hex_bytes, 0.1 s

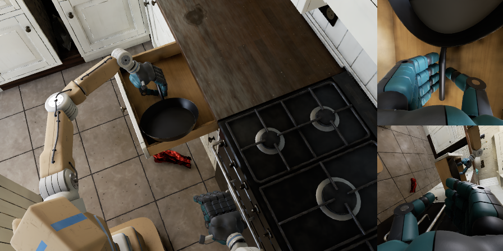R 23 1270 272, -47 45 76, 16 -80 57, 26, tips 0 -28 180, 43 24 184, 14 24 184, -14 24 184, -43 24 184. L -195 1399 858, 51 85 -7, -81 45 -38, 14, tips 0 27 180, 43 -13 183, 14 -13 183, -14 -13 183, -43 -13 183. Camera 2164, -3 90 43, 100 4 0

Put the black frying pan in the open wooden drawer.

800800800800800800D528008008008008008008008008008008008008008008007C87CE8018047FA82BFF1800800800800800800800800800800800800800800800
